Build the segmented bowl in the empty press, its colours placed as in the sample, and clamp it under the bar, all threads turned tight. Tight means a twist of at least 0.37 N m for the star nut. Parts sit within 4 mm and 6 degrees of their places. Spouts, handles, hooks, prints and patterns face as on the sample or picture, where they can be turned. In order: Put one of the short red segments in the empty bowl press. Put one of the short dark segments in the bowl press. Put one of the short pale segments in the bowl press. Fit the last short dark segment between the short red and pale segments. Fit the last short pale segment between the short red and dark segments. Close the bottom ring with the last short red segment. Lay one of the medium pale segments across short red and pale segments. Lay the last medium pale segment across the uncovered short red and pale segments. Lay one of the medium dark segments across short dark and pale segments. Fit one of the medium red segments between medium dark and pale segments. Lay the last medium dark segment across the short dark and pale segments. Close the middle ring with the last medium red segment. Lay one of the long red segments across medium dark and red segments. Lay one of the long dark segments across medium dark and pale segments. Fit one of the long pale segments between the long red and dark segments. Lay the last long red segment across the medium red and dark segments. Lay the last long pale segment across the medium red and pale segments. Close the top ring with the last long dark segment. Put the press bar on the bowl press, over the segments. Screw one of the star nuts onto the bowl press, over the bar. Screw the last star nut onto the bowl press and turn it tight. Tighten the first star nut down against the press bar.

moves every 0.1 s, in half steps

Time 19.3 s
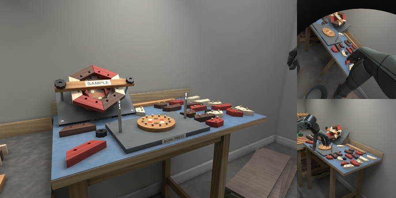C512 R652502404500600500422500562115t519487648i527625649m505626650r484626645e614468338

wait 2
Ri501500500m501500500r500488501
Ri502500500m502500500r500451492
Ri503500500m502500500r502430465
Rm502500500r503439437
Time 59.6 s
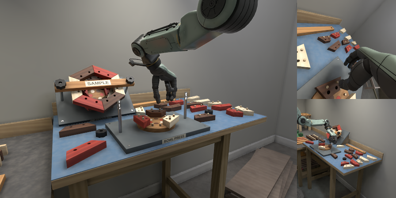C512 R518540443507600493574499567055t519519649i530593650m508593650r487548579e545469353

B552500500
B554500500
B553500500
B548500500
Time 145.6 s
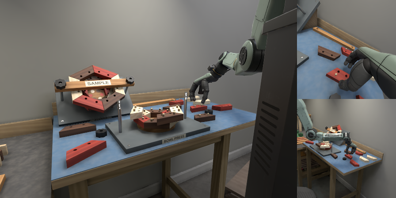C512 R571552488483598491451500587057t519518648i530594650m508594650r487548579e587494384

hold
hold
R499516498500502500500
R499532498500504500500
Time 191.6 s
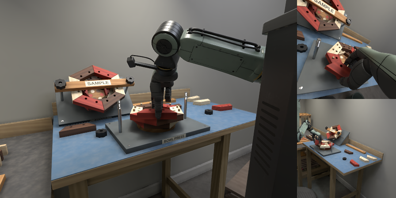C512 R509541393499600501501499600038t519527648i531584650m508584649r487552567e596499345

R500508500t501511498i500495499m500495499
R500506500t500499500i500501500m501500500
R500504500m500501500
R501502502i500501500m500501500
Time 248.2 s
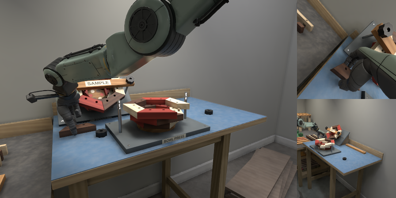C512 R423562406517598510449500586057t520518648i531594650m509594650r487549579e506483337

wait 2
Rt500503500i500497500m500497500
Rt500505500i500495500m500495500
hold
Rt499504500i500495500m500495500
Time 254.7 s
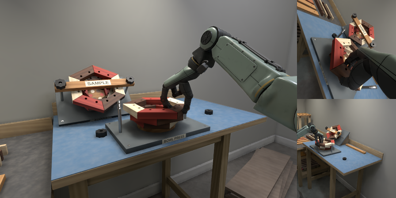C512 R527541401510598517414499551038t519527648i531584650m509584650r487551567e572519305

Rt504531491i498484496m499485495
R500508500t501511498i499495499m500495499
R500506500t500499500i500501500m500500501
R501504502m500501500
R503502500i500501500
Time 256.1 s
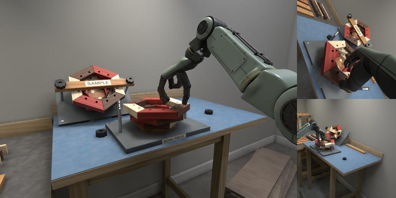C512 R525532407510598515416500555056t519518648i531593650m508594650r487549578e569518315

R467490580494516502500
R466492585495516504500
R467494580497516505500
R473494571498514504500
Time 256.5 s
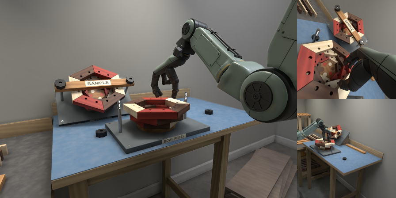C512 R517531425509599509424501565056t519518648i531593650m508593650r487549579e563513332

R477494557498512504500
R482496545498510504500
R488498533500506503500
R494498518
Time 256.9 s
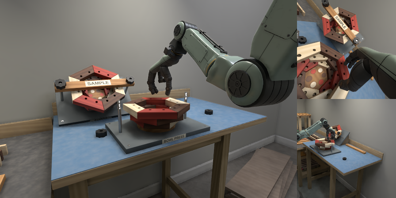C512 R513530435507600506428501570056t519519648i531593650m508593650r487549579e560509341

hold
hold
hold
hold
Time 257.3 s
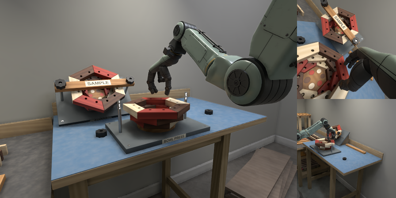C512 R513530436507600507429500570056t519519648i531593650m508593650r487549579e560509341

B506500500
B518500500
B530500500
B540500500
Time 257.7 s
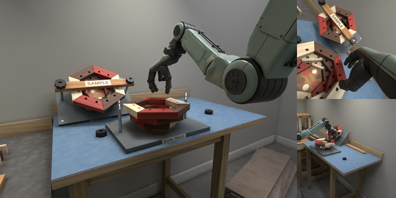C512 R514529442507599507429500570056t519518648i531593650m508593650r487549579e561509348

B547500500
B552500500
B553500499
B552500499
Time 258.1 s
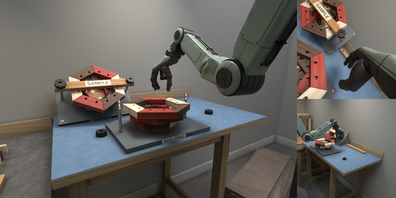C512 R517530465507600507429500570056t519519648i531593650m508593650r487549579e564509370

B548500500
B542500500
B532500500
B521500500
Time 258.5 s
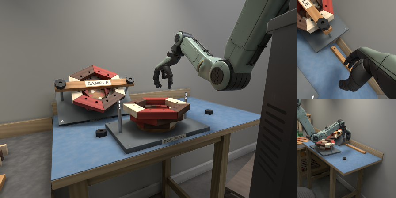C512 R521530484507600506429500570056t519519648i531593650m508593650r487549579e567509389

hold
hold
hold
hold
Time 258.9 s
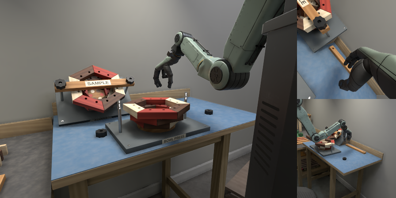C512 R521529485507600507429500570056t519519648i531593650m508593650r487549579e567509391

hold
R492512522498504501500
R484524541497508503500
R476532556497512503500
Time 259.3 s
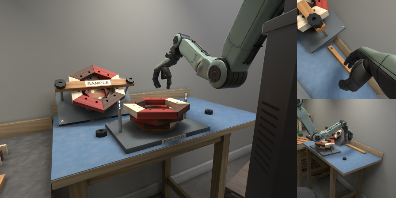C512 R519532490506600505431501572056t519519648i531593650m508593650r487549579e566507394

R470538568498514504500
R471542575497514505500
R471544575497516505500
R471540572499516506500
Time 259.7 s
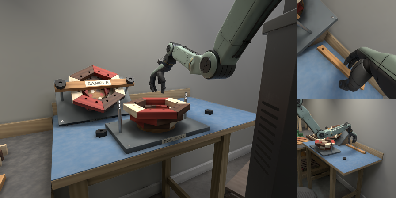C512 R513541506504600501439502580056t519519648i531593650m508593650r487549579e561500405

R472538564501514504500
R478536552501510504500
R483534542501508504500
R488530530500508503500
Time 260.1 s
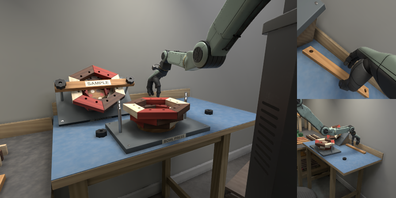C512 R507550518501600499446501584056t519519648i531593650m508593650r487549579e557491415

R491524518
R496514508
hold
hold
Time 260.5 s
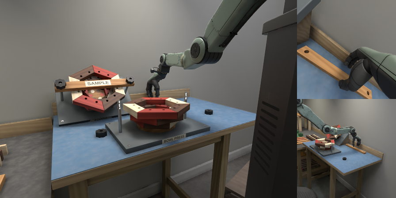C512 R506553520500600499448501585056t519519648i531593650m508593650r487549579e556488417

hold
R499516498
R497532497501500502500
R499540496
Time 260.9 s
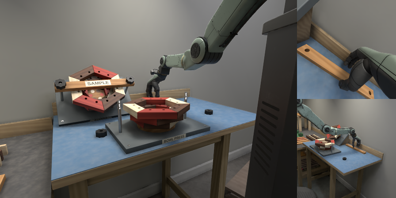C512 R506557520500600500448500585056t519519648i531593650m508593650r487549579e556488417

R500538497
R500528500
R500518500
R500510500
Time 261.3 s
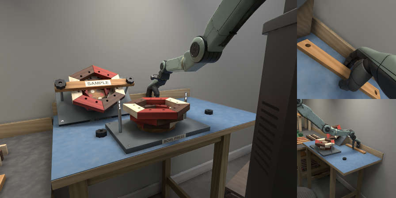C512 R506563520500600500448500585056t519519648i531593650m508593650r487549579e556487418

hold
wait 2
Rt500503500i500496500m500496500
Rt500505500i500495500m500495500
Ri500495500m500495500
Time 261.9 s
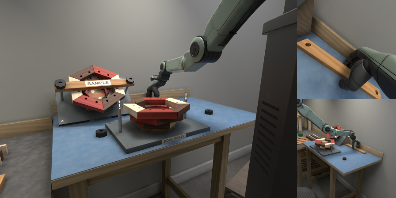C512 R506564520500600500448500585050t519521648i531590650m508590650r487549579e556487418

Rt500504500i500495500m500495500
Rt500503500i500495500m500495500
Rt500503500i500495500m500495500
Rt500503500i500494500m500495500
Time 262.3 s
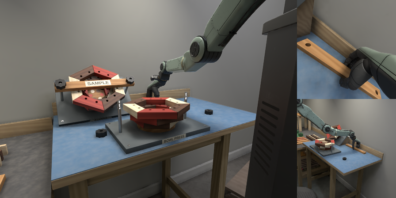C512 R506564520500600500448500585041t519525648i531584650m508584650r487549579e556487418

Rt500504501i500494500m501500500
Ri500494500m500501500
Rt501506499i499496499m500496499
Rt502522494i498489496m499488496r500500497
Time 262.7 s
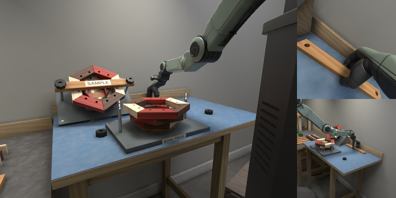C512 R506563520500600500448500585036t519527649i531581651m508583650r487549579e556487418

Rt503536488i497482494m499481493
R503486497t504540485i497480493m499482492r500500496
R511460494t504540485i497478493m499480492r500500497
R520446486r500500497
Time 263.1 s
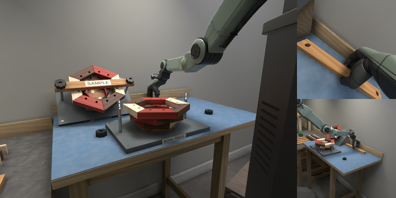C512 R507560519500600500448500585032t519529648i530580650m508580649r487549575e557489416

R529446472r500500497
R534452462r500501497
R536458455
R540460447r500501497
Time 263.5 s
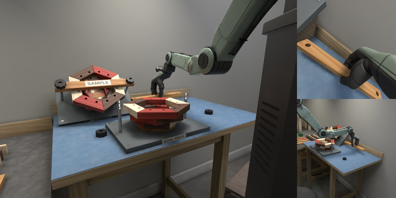C512 R514550512499600501448499585032t519529648i530580650m508580649r487550572e562499407

R545462441
R547462431r500501497
R548462423
R547460418499502498500
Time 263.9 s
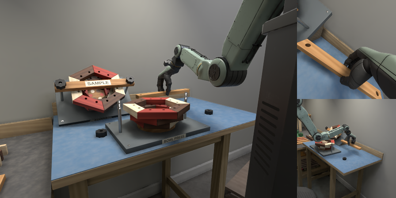C512 R524541496499600501448499585032t519529648i530580650m508580649r487551568e568508393

R543460414r500501499
R535460410
R525460407
R514464403
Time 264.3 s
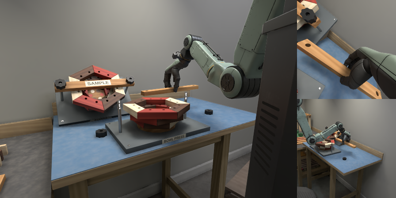C512 R532533477500600501449499586032t519529648i530580650m508580649r487552568e573514379

R505470401
R491474399497500500500
R479474401
R466476404
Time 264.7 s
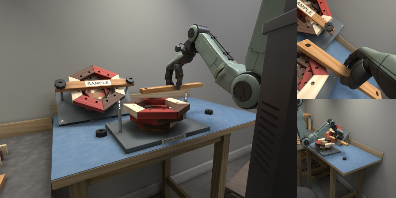C512 R531527455500600501449499586032t519529648i530580650m508580649r487552568e576518364

R457478406497500500500
R451482408
R447486412
R446490420497500500500
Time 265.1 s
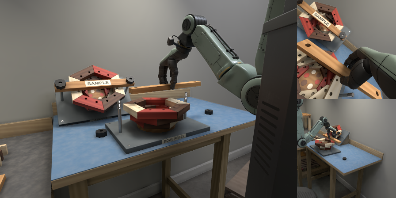C512 R521523434500600501449499586032t519529648i530580650m508580649r487552568e578519354

R448494429
R455502441
R465508454498500501500
R474510467
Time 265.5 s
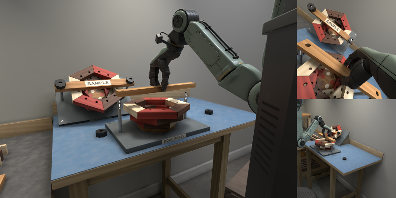C512 R511523421500600500450500587032t519529648i530580650m508580649r487552568e579519351

R484510480t503539485
R492506491
R497500497
hold
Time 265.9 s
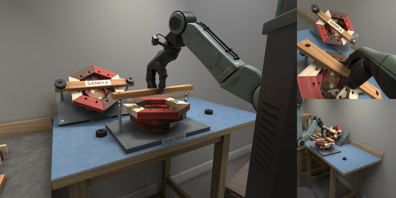C512 R509525418500600500450500586032t519529648i530580650m508580649r487552568e580519350

hold
hold
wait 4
R500506500
R500512500500500503500
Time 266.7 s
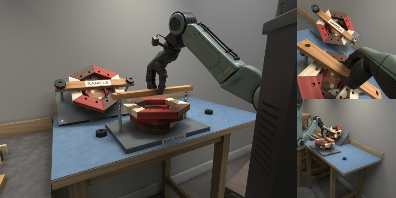C512 R509526418500600500450500586032t519529648i530580650m508580649r487552568e580519349

R500510500
R502506499
R502508499
R500508500
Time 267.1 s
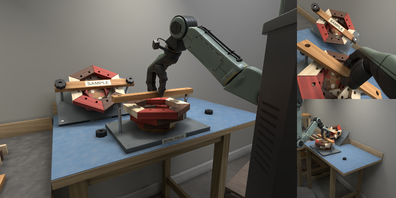C512 R509528418499600500450500586032t519529648i530580650m508580649r487552568e582519348

R500504500
hold
hold
R500504500
R500510500
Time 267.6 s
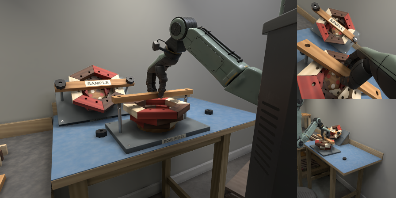C512 R509529418499600500450500586032t519529648i530580650m508580649r487552568e583519347

R500512500
R500510500
R499510498
R499510498
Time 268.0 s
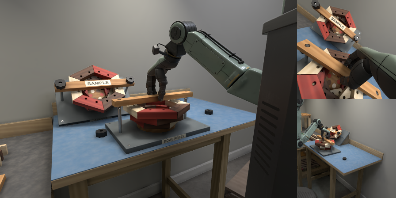C512 R508532418499600500450500586032t519529648i530580650m508580649r487552568e584519346

R502512499
R503512500
R500510500
R500508500
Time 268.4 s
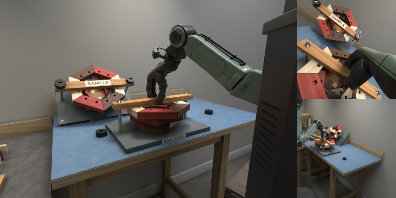C512 R508535418499600500450500586032t519529648i530580650m508580649r487552568e586519345

R500504500
hold
hold
Rt501521495i499489497m500490497
R500500500t500501500i500500501m500499500
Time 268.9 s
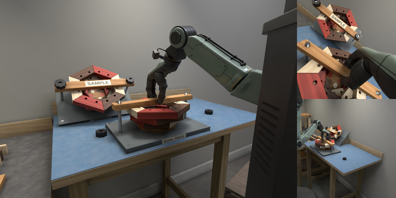C512 R508535418498600500450499586032t519529648i530580650m508580650r487552568e586519345

Rt500499500i500501500m500501500
hold
R502500499t500500499i500501499m500501499
R502498499m500501500
Rt500496500i500505500m500505500r500500501
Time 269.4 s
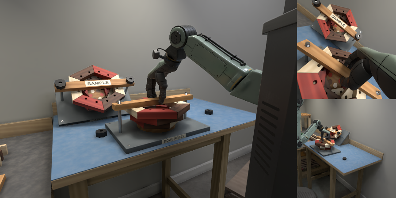C512 R509535418499600500450500586037t519526648i530583650m508583650r487552568e586519345

R499494498t500493500i500509500m500509500r500498505
R494476499t501493501i500510500m500510500r500497508
R487460497i500506500m500506500r500497508
R470466491t501499500i500502500m500502500r500499506
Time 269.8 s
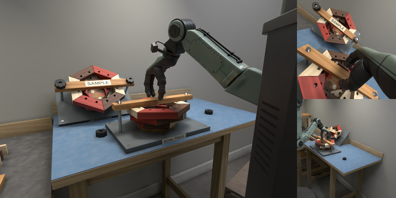C512 R506529417498600500450499586054t519519649i530593650m508593650r487548576e583519347

R456482487r500500504
R459496487t500501500r500500503
R466502489
R481502495500500500500
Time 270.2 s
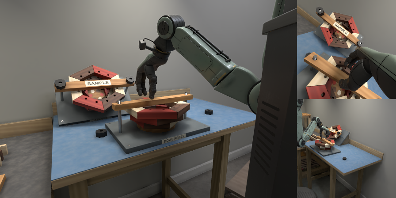C512 R498529415499600500450500586053t520520649i530593650m508593650r487548579e577519351

R494500499
hold
hold
Rt500499500i500501500m500499500
Rt500492501i498509502m499488496
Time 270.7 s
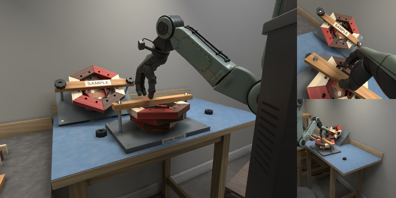C512 R498529415499600500450500587054t520520649i530593650m508592650r487548579e577519351

Rt500480501i494521501m499470476
Rt500472500i493524500m500462453
Rt500475498i493523497m501475453
Ri494513497m501491467
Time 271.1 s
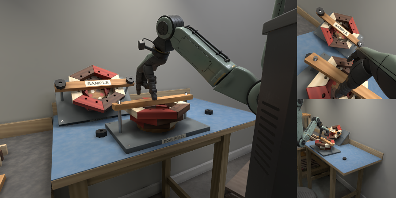C512 R498529415499600500450500587078t519490649i522622650m507553601r487548579e577519351

Rm501499486
Rm500499493
Rm500499496
R494498502500492500500t500503501i500497501
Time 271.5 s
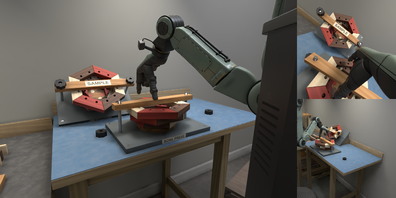C512 R498529415499600500449500586082t519487648i519624649m508552590r487548579e577519351

R482494509500478500500t500506501i500494501
R470492517500464500500t500509501i500491501
R462494520500452500500t500511500i500490500
R458498521500446500500t500511500i500490500
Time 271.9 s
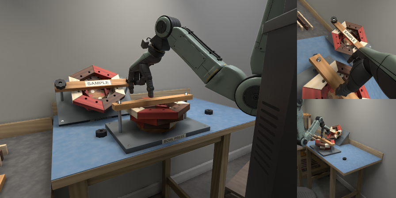C512 R490527418500600500425500566064t520499649i520612650m508552589r487548579e572519356

R458500521500444500500t500511500i500490500
R458502518500444500500t500510500i500489500
R459504516498444501500t500511500i500489500
R459504510500444503500t500511500i500489500
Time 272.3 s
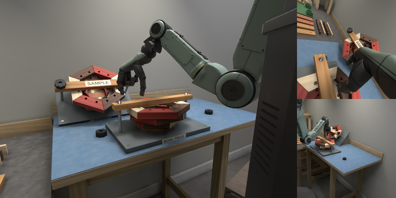C512 R481528422500600499404500528045t519512649i520599650m508552589r487548580e564516366

R461506506501444502500t500510500i500495500
R463508502500444500500t500502500i500495500
R464510501498444501500t500502500
R465510495498444501500t500501500i500496500
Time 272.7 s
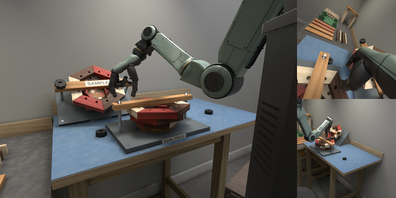C512 R473530422500600499401500485036t519518649i520593650m508552589r487548580e556512376

R466510489500444500500t501514498i502487498m500500497r500500498
R467510485501444502500t500501500i500499500m500500501r500500501
R469510481501444502500t500499500m500500501r500500501
R471516477500444500500r500500501
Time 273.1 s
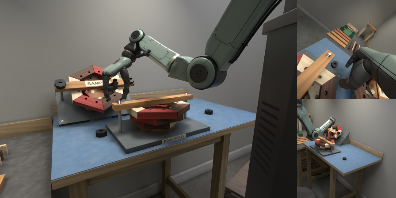C512 R465533419500600500417500444031t520521649i520590650m508552590r487548580e547507383

R472524471500444500500t500498500i499503500
R474532467498444501500
R474540465500446500500
R475544463500446500500
